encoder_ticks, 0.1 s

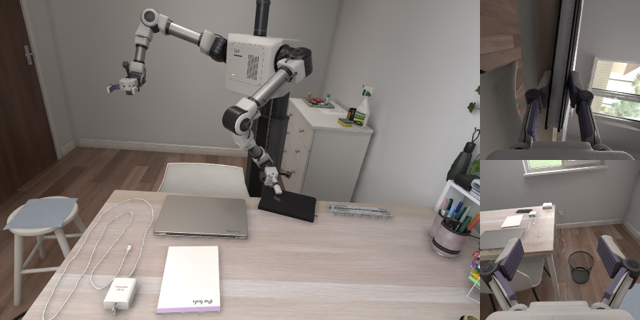R joints 123 49 106 89 -62 9, 588 -338 1056, 72 69 -7, 69 -72 -5, 96. L joints 60 -7 107 63 104 -51, 298 382 750, 56 80 -21, 13 17 98, 23. Torso joints 733. Camera 1125 877 1353, -68 -59 -44, -68 72 8
3447,2603,3259,3058,1344,2151,96,2734,1966,3267,2767,3227,1467,23,733

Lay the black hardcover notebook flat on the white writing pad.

3447,2603,3259,3058,1345,2151,96,2745,1967,3285,2748,3207,1475,0,733
